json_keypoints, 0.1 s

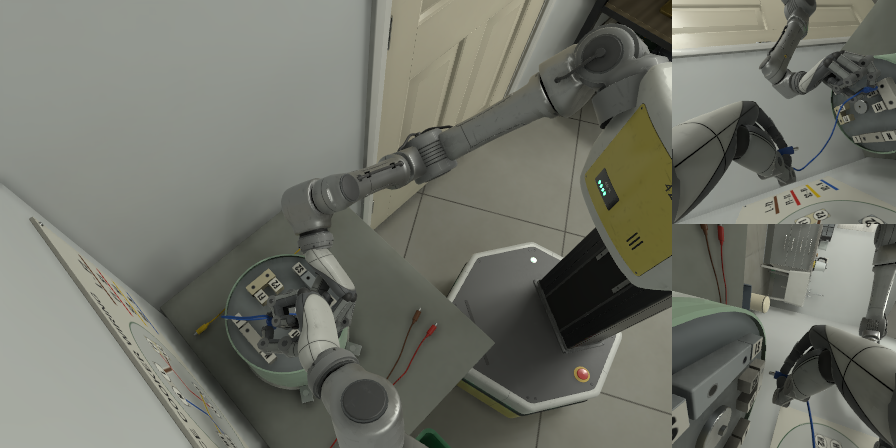R 687 64 942, 56 70 -45, -77 63 2, 0, tips 18 41 122, 19 60 123, 7 48 68, -11 47 60. L 757 85 1128, 77 -35 -53, 41 91 0, 1, tips 18 -38 122, 19 -61 123, 7 -49 68, -11 -47 60. Base. Camera 682 291 1820, -7 -44 -90, -98 21 -2
{"right": {"points": [620.3, -19.5, 995.9, 695.1, 57.7, 941.7, 679.6, 70.4, 942.2], "thumb": [18.1, 40.9, 121.9], "index": [19.5, 60.3, 122.6], "middle": [7.0, 48.2, 68.0], "ring": [-10.8, 47.0, 60.3]}, "left": {"points": [664.0, 126.7, 1192.0, 761.1, 94.6, 1128.5, 752.8, 75.8, 1128.5], "thumb": [17.7, -38.2, 121.6], "index": [19.0, -61.3, 123.2], "middle": [7.4, -48.7, 67.6], "ring": [-11.1, -46.7, 60.2]}, "base": [0.0, 0.0, 0.000]}

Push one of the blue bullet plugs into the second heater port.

{"right": {"points": [618.9, -21.0, 988.9, 694.5, 57.1, 936.9, 678.6, 70.0, 937.4], "thumb": [23.1, 75.7, 99.9], "index": [26.8, 28.2, 97.4], "middle": [7.0, 47.5, 68.5], "ring": [-10.8, 46.3, 60.4]}, "left": {"points": [663.8, 126.6, 1192.3, 760.8, 94.3, 1128.7, 752.7, 76.0, 1128.7], "thumb": [14.7, -45.3, 119.4], "index": [19.9, -55.1, 120.3], "middle": [7.4, -48.2, 68.3], "ring": [-11.1, -46.3, 59.8]}}
